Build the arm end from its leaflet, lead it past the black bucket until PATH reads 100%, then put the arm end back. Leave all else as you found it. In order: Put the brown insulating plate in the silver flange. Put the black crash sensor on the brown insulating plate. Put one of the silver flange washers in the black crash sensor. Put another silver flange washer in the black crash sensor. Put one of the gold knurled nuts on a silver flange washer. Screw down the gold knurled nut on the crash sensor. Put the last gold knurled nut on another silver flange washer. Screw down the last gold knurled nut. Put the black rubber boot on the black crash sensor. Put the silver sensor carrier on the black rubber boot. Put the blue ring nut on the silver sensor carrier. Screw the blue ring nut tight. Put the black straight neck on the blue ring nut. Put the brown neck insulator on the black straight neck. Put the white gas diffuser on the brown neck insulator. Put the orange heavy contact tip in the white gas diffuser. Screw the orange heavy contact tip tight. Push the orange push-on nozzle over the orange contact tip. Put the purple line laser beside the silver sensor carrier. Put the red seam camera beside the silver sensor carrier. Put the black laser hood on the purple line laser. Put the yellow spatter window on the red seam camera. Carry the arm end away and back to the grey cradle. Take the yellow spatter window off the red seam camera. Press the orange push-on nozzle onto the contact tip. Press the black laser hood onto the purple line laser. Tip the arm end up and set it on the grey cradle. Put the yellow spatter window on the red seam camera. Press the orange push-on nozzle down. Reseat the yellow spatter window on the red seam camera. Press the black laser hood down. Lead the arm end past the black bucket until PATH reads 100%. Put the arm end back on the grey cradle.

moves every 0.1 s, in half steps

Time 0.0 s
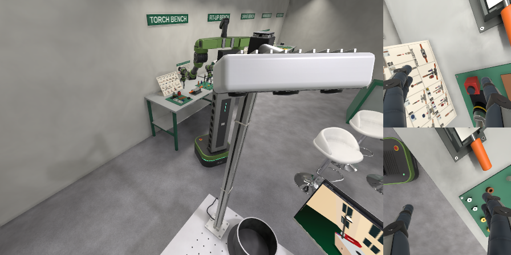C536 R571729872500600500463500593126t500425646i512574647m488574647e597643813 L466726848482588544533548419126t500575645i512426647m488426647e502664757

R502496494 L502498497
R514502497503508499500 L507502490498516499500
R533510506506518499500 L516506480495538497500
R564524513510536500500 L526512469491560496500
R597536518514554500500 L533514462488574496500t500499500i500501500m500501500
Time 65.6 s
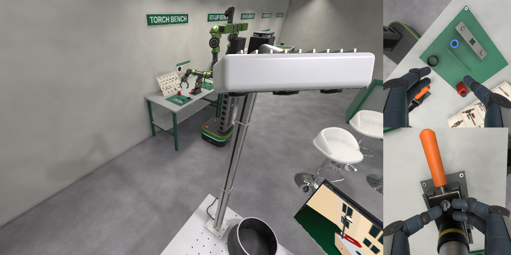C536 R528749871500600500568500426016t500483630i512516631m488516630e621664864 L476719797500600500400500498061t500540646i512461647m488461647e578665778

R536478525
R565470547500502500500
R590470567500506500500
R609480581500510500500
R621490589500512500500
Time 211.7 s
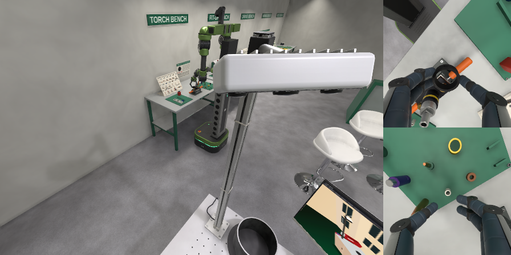C536 R546742925500600500538500408034t500474645i512526646m488525647e600665839 L511729838502600500400502499042t500529645i512470646m488470647e536665752

L541444567499500497500
L527462545
L518474530
L510484517
hold
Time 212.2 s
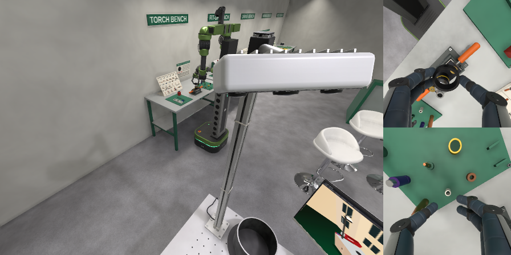C536 R546742925500600500538500408034t500474645i512526646m488525647e600665839 L517722848503600500400503499042t500529645i512470646m488470647e536664761

hold
hold
L501498498
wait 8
L504498519501500503500
L506500543
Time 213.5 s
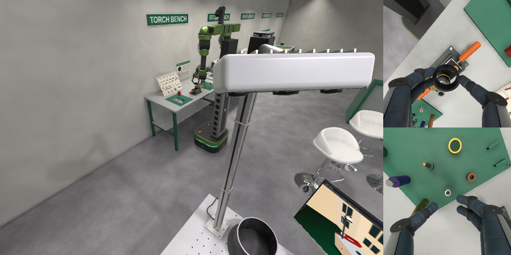C536 R546742925500600500538500408034t500474645i512526646m488525647e600665839 L517721848503600500400503499042t500529645i512470646m488470647e536664762

L510500566501500506500
L510502573
L510506563501500506500
L509514547
L505526528
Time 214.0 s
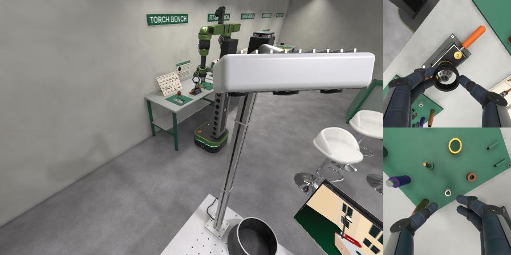C536 R546742925500600500538500408034t500474645i512526646m488525647e600665839 L519722861500600500400500499042t500529645i512471646m488470647e537661774

L504534512
L501546503m500515496
L501552498
L499554497
L499548497
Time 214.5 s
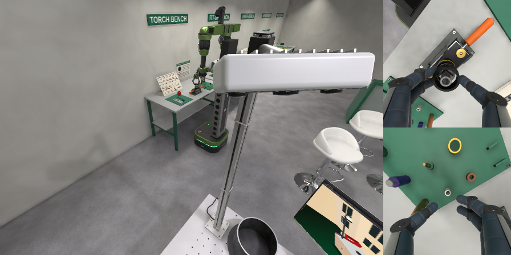C536 R546742925500600500539500408034t500474645i512526646m488525647e600665839 L519731863499600500400499499042t500530645i512471646m488470646e537659778

L499534497
hold
hold
hold
hold
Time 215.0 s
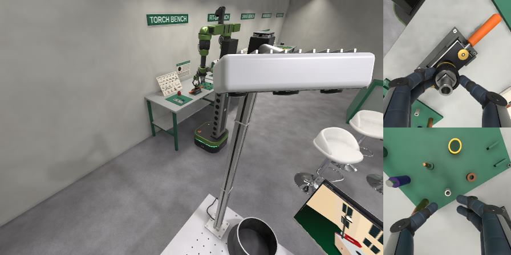C536 R546742925500600500538500408034t500474645i512526646m488525647e600665839 L519735863499600500400499499042t500530645i512471646m488470646e537659779

Lt500489497i500509498m500511497
Lt500496499i500503499m500504499
Lt500501500i500499500m500499500
Lt500502500i500498500m500498500
Lt500503500i500497500m500497500
Lt500504500i500496500m500496500
Lt500509500i500491500m500491500
Lm500493500
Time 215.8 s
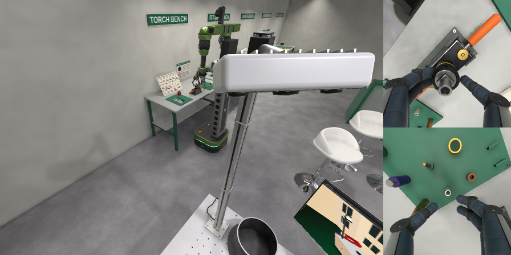C536 R546742925500600500538500408034t500474645i512526646m488525647e600665839 L519735863499600500400499499053t500535645i512465646m488464646e537659778

hold
Lt500503500i500498500
hold
Lt500501501
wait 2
L501494498
L501476498
L501454498
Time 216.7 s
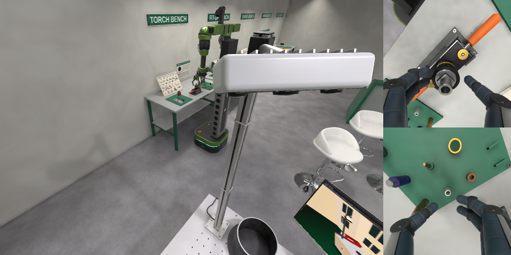C536 R546742925500600500538500408034t500474645i512526646m488525647e600665839 L519734863499600500400499499065t500542646i512460646m488460646e537659778

L501430496
L501414496
L501410496
L498416496500498500500t500496500i500504501m500504501
L488444496503488495500t500495500i500505501m500505501
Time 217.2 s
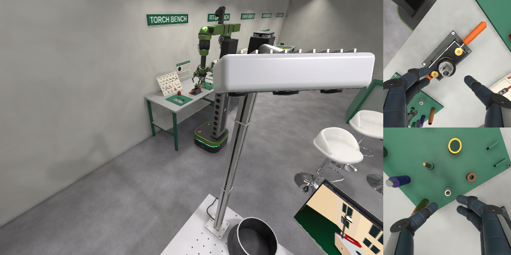C536 R546742925500600500538500408034t500474645i512526646m488525647e600665839 L519720863499600501400499499064t500541646i512460646m488460646e537660776

L472476495508472488500t500495500i500505500m500505500
L450506492515450481500
L432524489522432476500t500488497i500509498m500509498
L417530486524420473500t500496500i500503500m500503500
L410532482524414473500t500501500i500500501m500500501
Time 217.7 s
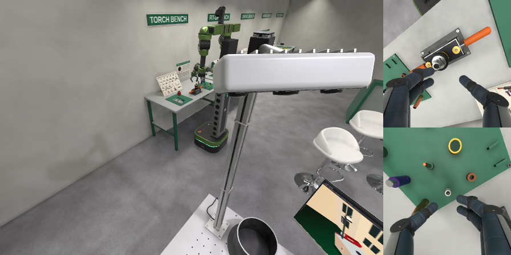C536 R546742925500600500538500408034t500474645i512526646m488525647e600665839 L510720862509599511406512469044t500530644i512469646m488469646e533660775

L407530477524410473500t500505501i500497501m500497501
L405528473523408474500
L404526467522408476500
L403524462518406478500
L403524454515406479500
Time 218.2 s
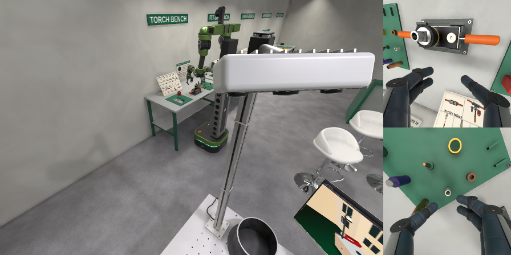C536 R546742925500600500538500408034t500474645i512526646m488525647e600665839 L492725858512594533443534425052t500535645i512466647m488466647e526661772

L402524449514406480500
L403524443512406479500
L405524437511406481500
L410526430509404480500
L413526425506404480500
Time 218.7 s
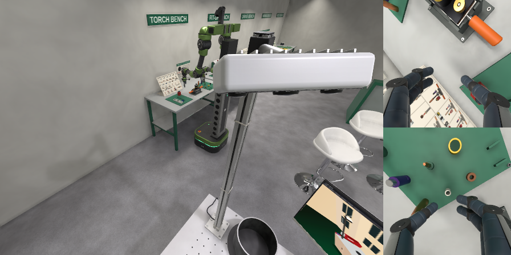C536 R546742925500600500538500408034t500474645i512526646m488525647e600665839 L474730848500590544501544410052t500535645i512466647m488466647e521661768

L418528419505404479500
L421528414503404478500
L426530407500406478500
L434530403499406477500
L440532400497406476500
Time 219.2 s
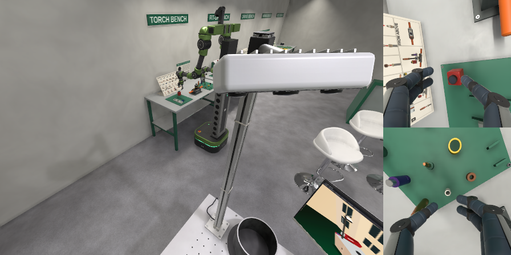C536 R546742925500600500538500408034t500474645i512526646m488525647e600665839 L458735832485590542559542431052t500535645i512466647m488466647e517662763

L448532396497406473500
L455532393495406472500
L463532392496406471500
L470532392494408469500
L479532393494408467500
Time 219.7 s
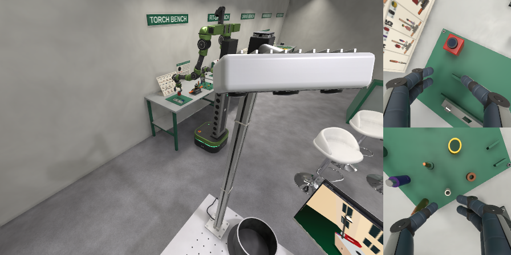C536 R546742925500600500538500408034t500474645i512526646m488525647e600665839 L449742812481594528594526480052t500535645i512466647m488466647e515662758

L488532394493410464500
L495530395495410462500
L503528397493412461500
L510526402494412459500
L516524407495414458500
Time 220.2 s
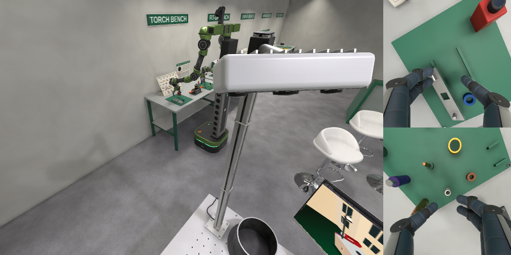C536 R546742925500600500538500408034t500474645i512526646m488525647e600665839 L447748792492598515593502536052t500535645i512466647m488466647e513662752

L522520413496416456500
L522514430497430462500
L518510449499448470500
L514506469499466480500
L509502480499480487500
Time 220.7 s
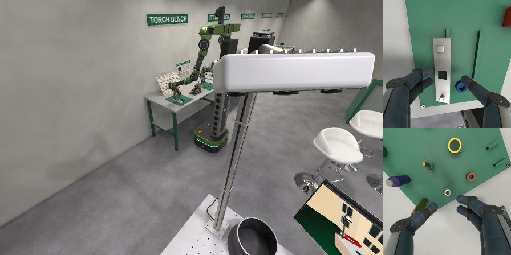C536 R546742925500600500538500408034t500474645i512526646m488525647e600665839 L451751779510599514567483572052t500535645i512466647m488466647e511662748

L505500489500488493500
L505500493
hold
hold
hold
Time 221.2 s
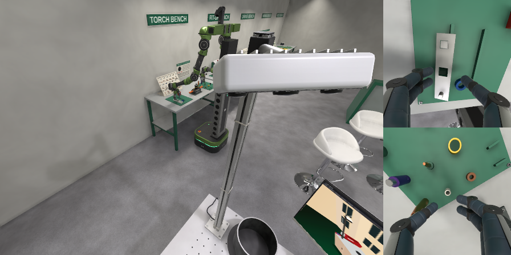C536 R546742925500600500538500408034t500474645i512526646m488525647e600665839 L452751778512598515562481576052t500535645i512466647m488466647e511662748

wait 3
L501498498
hold
hold
L503522495499500502500
L504544491497498501500
L505556489
L503550492
L503534495
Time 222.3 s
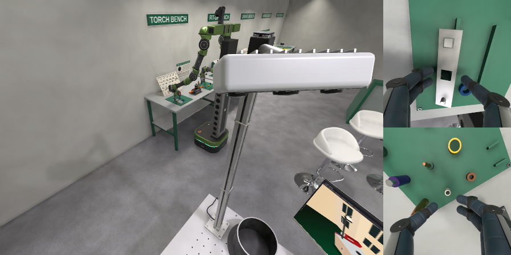C536 R546742925500600500538500408034t500474645i512526646m488525647e600665839 L452758777512598514562482577052t500535645i512466647m488466647e507661748

hold
hold
L504504501t500496500i500504500m500504500
Lt500488500i500512500m500512500
hold
